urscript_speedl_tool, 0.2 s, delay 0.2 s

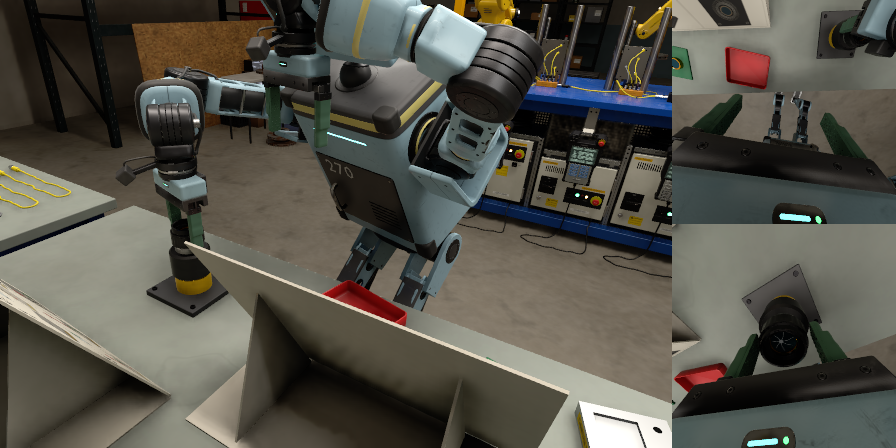R -270 400 736, 0 100 0, -68 0 73, 69. L -60 194 723, 0 100 0, -69 0 72, 110. Base. Camera 526, 1 45 89, 100 -3 0

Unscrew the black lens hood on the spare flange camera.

speedl(in_tool([0.000, -0.001, 0.002, 0.01, 0.01, 2.09]), a=5) # right
rq_move(95) # right
speedl(in_tool([0.000, 0.000, 0.000, 0.00, 0.00, 0.00]), a=5) # left
rq_move(0) # left
set_base([0.000, 0.000, 0.00])
